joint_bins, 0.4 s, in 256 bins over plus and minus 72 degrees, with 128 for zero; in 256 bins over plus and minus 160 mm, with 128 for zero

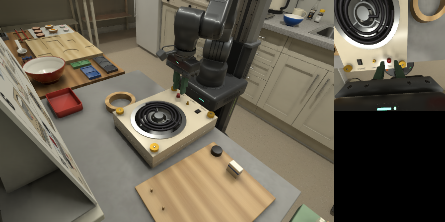R joints -28 18 106 0 57 29, 405 110 957, 0 0 -100, -2 -100 0, 26. Torso joints 415. Base. Camera 841 507 1345, -53 -55 -65, -76 65 8

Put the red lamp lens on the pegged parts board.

128 128 128 128 128 128 60 128 128 128 128
